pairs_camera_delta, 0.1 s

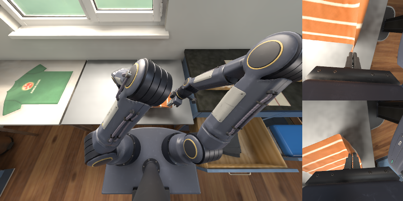R 126 26 705, -40 47 79, -28 75 -60, 2. L -154 -8 700, 0 50 87, -2 87 -50, 2. Base. Head 0 62. Camera 1102, 0 -47 -88

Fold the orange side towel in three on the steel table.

R: position x=+4 y=-18 z=+6 rotation rx=-3.1 ry=+0.8 rz=+3.6 grip=+3 | L: position x=+3 y=-23 z=+9 rotation rx=-0.6 ry=+0.2 rz=+0.4 grip=-2 | base forward=+0 left=+0 turn_left=+0.0 | head pan=-0.1 tilt=+0.0
